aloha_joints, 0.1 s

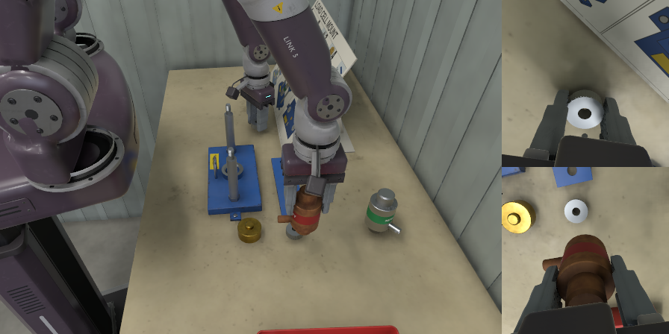R joints 13 8 63 80 0 30 -85, 397 -264 138, -1 1 -100, 95 -30 -1, 52. L joints -5 47 38 74 0 21 19, 469 155 26, 0 0 -100, 23 -97 0, 35. Torso joints 801. Base. Camera 158 -638 618, 25 70 -67, 93 -36 -2
[-0.083, 0.823, 0.666, 1.283, -0.007, 0.368, 0.325, 0.37, 0.220, 0.132, 1.098, 1.400, 0.006, 0.521, -1.490, 0.55, 0.801, 0.000, 0.000, 0.000]

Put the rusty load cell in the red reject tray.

[-0.083, 0.824, 0.667, 1.283, -0.008, 0.366, 0.326, 0.27, 0.381, 0.100, 1.102, 1.439, -0.008, 0.510, -1.638, 0.36, 0.801, 0.000, 0.000, 0.000]
